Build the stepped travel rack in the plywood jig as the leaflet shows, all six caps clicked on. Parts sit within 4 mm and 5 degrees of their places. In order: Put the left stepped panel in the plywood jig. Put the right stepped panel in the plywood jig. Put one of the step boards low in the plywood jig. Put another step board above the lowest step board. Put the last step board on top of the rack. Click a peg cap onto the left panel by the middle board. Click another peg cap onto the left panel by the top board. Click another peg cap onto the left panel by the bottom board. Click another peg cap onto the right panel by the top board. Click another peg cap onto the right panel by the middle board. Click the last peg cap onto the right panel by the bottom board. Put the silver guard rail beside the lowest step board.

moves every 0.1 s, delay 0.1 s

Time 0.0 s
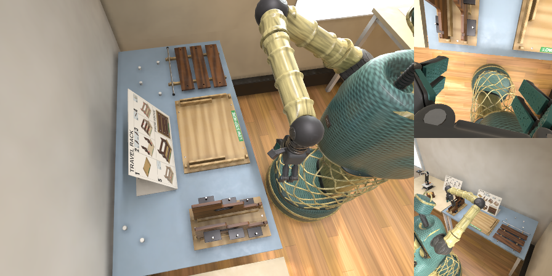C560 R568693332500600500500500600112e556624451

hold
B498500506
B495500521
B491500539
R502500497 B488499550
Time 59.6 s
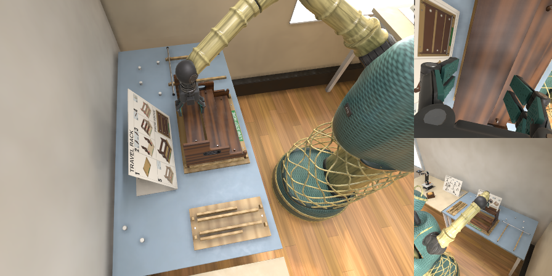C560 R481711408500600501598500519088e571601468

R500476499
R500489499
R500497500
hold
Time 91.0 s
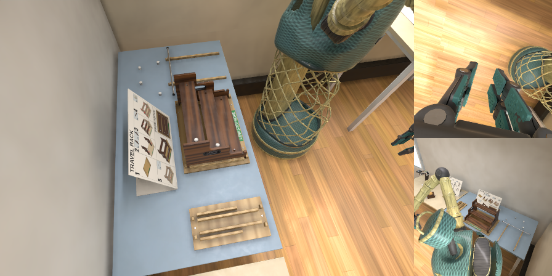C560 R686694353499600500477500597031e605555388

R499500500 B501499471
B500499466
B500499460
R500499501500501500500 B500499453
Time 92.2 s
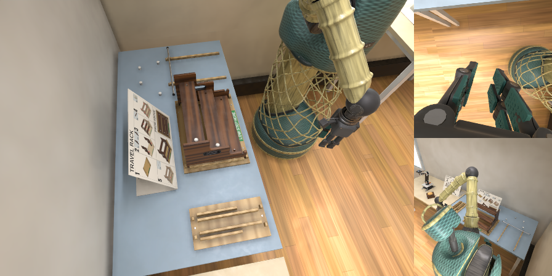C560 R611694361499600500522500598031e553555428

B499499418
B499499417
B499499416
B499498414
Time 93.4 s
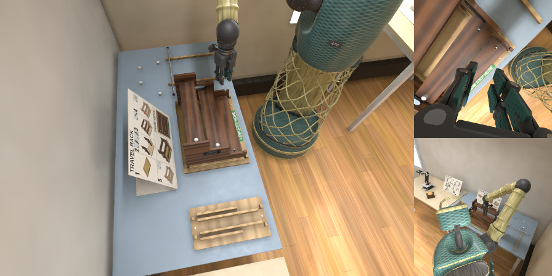C560 R515694445500600501583500556031e519555533

B499498425
R501500499 B499498429
B499498433
B499498436
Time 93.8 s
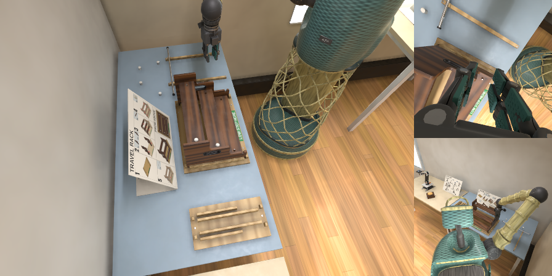C560 R502694481500600501593500536031e526555566

B499498441
R501499499 B499498446
B499498451
B499498457
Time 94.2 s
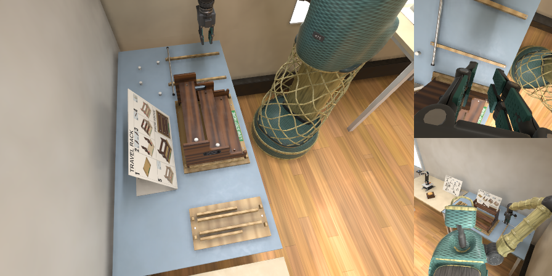C560 R497694511500600501598500519031e535555590

B498498463
B498497468
R501500498 B498497473
B498497480
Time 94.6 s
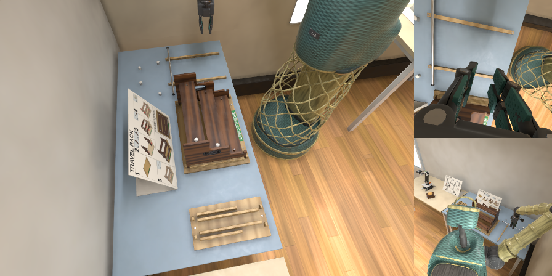C560 R497694530500600501600500507031e544555605

B498497486
R500499498 B498497491
hold
hold
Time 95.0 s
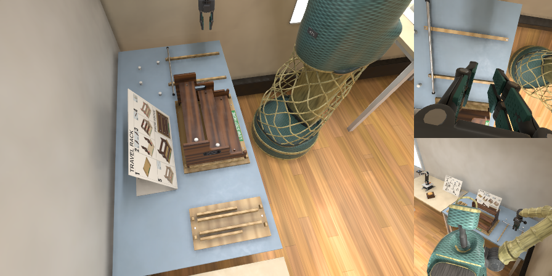C560 R497694538500600501600500503031e548555610

hold
R498490498 B500500500
R493481497
R483479493
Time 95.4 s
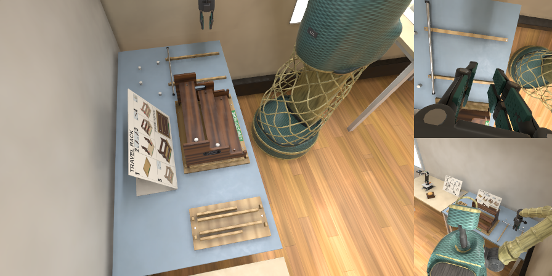C560 R497693538500600501600500503031e549554611

R474484489500499500500
R467498486e481509486
R462513484500498500500e472514479
R460524483500498500500e466520476
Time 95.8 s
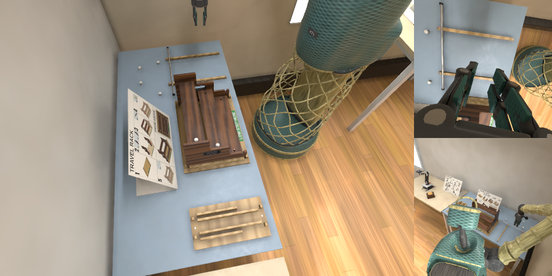C560 R487687534500600501600500504031e545556609

R459529483500498500503e464524475
R459531483500498501503e464526474
R458532483499498501500e466527475
R458532483499498501500
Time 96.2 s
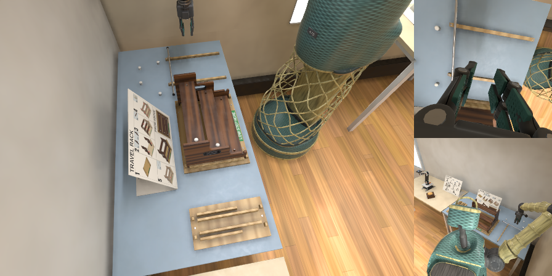C560 R469698526501600502600499506034e530566598

R458532483500498501500
R459531483500498501500
R459531483499498501503e474533475
R459531483499497502500e475534474
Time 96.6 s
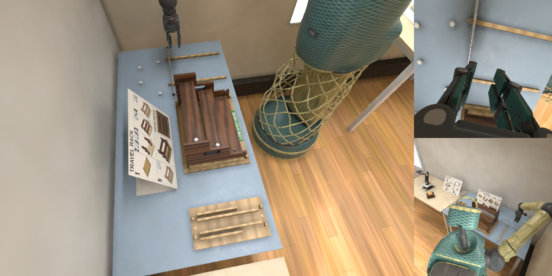C560 R451712519501600502600498509034e516580587

R459531483e476536474
R458531483499498501500e477539473
R458531482499498501500
R459531482500498501500
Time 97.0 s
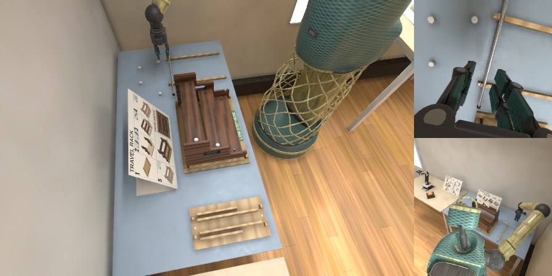C560 R433725512501600501599499513037e506596575

R459531483500498501500
R459531483499497502500
R459531483e487549467
R460530484500498502500
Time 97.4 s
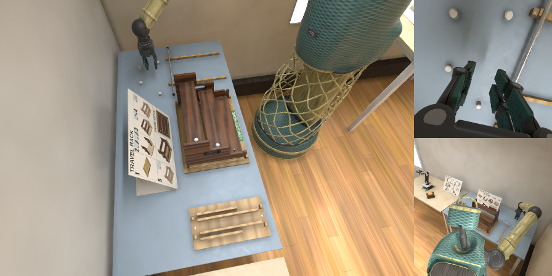C560 R415738504502600501599498516037e498616563

R463528484500498501500
R472522487
R480515491500499502500
R489506496
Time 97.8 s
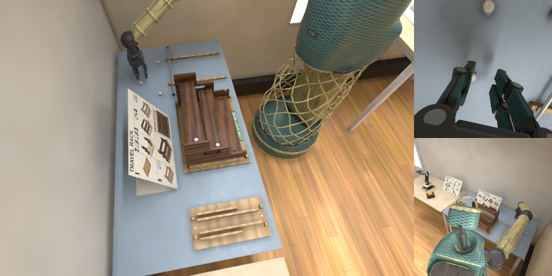C560 R400750498502600500598498518037e495639548

R497501498
hold
hold
R500508500
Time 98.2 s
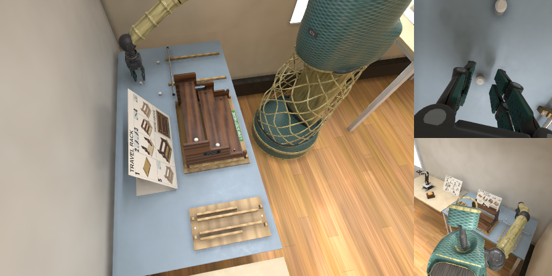C560 R397752497500600501598499519037e495643546

R499515499
R500519499
R500516499
R500509500
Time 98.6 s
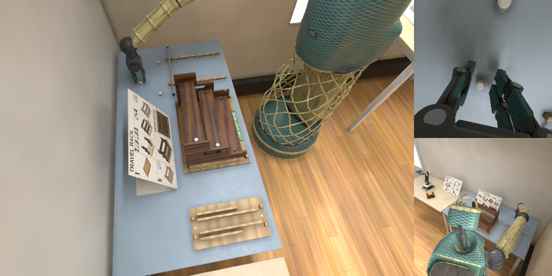C560 R397757497500600501598499519037e495648544

hold
hold
R501499499500500500471
hold
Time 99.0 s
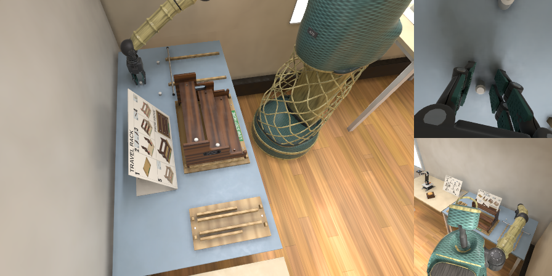C560 R397760497500600501598500519037e495650544

hold
hold
hold
hold
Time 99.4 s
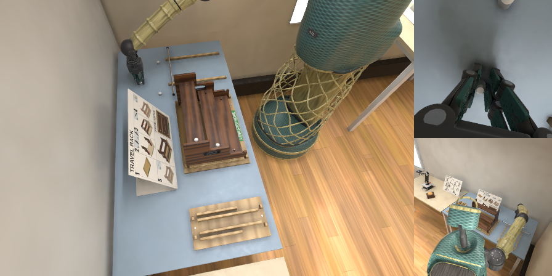C560 R397760497500600501598500519017e495650544

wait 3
R501499500
hold
R501499500
hold
hold
R501489499
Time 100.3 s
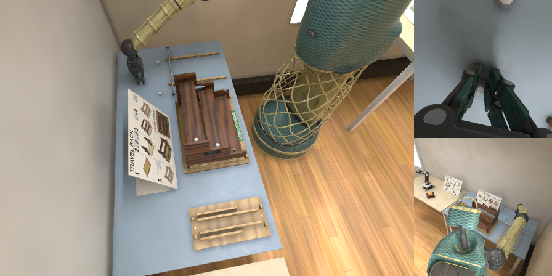C560 R397760497500600501598500519017e495650544

R503479496
R509472488e502470502
R518473479e502467499
R525473470e504463495
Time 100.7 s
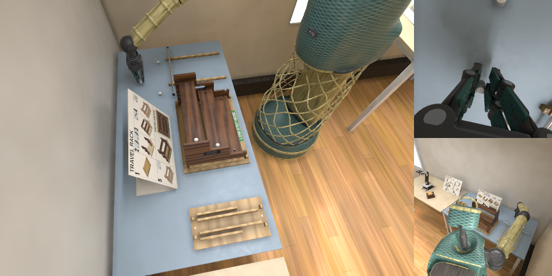C560 R400751494500600500598500519017e495643545

R529474464
R531475462
R532475462
R533476463
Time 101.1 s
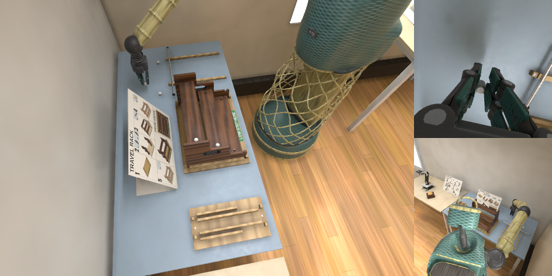C560 R412740479500600501598500519017e497627542

R533476463e509471487
R533476464e510471484
R533476464e511473485
R534476465e511475486
